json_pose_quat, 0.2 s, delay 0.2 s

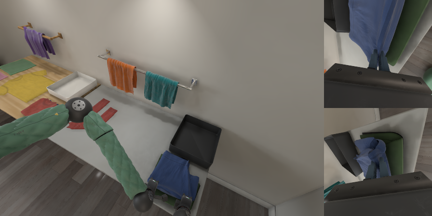R 614 -522 88, 65 3 -76, -76 -3 -65, 10. L 606 -343 87, 65 2 -76, -76 -3 -65, 6. Base. Camera 312 -444 1011, 66 26 -70, 44 -89 9
{"right": {"position": [0.614, -0.522, 0.088], "rotation": [0.250, -0.679, 0.648, -0.236], "gripper": 0.010}, "left": {"position": [0.606, -0.343, 0.087], "rotation": [0.249, -0.676, 0.650, -0.241], "gripper": 0.006}, "base": [0.000, 0.000, 0.000]}

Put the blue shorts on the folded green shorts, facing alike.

{"right": {"position": [0.612, -0.523, 0.086], "rotation": [0.252, -0.679, 0.646, -0.241], "gripper": 0.006}, "left": {"position": [0.605, -0.343, 0.085], "rotation": [0.252, -0.676, 0.649, -0.241]}}
